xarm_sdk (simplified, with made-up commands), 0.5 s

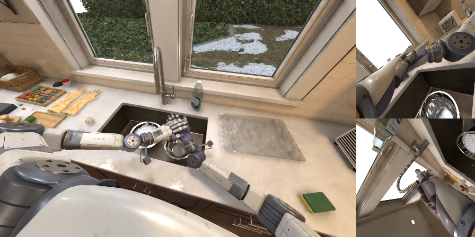R 499 168 1127, 30 36 88, 56 68 -47, 29, tips 56 104 74, 27 143 97, 4 153 102, -18 145 97, -40 121 88. L 436 173 1005, 46 -37 -81, -63 51 -59, 29, tips 55 -104 74, 27 -143 97, 4 -152 103, -18 -146 96, -40 -121 87. Base. Head 22 48. Camera 122 29 1548, 62 25 -74, 38 -93 0
right.set_servo_cartesian([498.7, 168.0, 1127.4, -28.1, 0.1, -39.2])
right.set_gripper_position(257)
right.move_thumb(55.8, 103.9, 74.5)
right.move_index(26.7, 143.2, 96.7)
right.move_middle(3.8, 152.7, 101.9)
right.move_ring(-17.6, 144.9, 97.4)
right.move_little(-39.5, 120.9, 87.8)
left.set_servo_cartesian([435.6, 173.2, 1004.7, -143.8, 0.0, -129.1])
left.set_gripper_position(254)
left.move_thumb(55.4, -104.1, 74.2)
left.move_index(26.8, -143.4, 96.8)
left.move_middle(3.8, -152.1, 102.5)
left.move_ring(-18.4, -145.7, 96.2)
left.move_little(-39.6, -121.3, 87.5)
base.move(0.0, 0.0, 0.0)
head.move(22.1, 48.1)

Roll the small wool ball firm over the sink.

right.set_servo_cartesian([499.5, 168.8, 1128.0, -28.0, 0.2, -39.3])
right.set_gripper_position(262)
right.move_thumb(55.6, 104.2, 74.5)
right.move_index(26.6, 143.3, 96.6)
right.move_middle(4.8, 153.7, 101.9)
right.move_ring(-17.5, 144.8, 97.6)
right.move_little(-40.4, 123.4, 84.4)
left.set_servo_cartesian([466.7, 211.4, 1003.1, -144.0, -0.1, -129.3])
left.set_gripper_position(255)
left.move_thumb(55.1, -103.8, 74.2)
left.move_middle(3.8, -153.1, 102.5)
left.move_ring(-17.8, -144.5, 97.7)
left.move_little(-39.4, -123.0, 84.9)
base.move(-0.1, 0.2, 0.0)
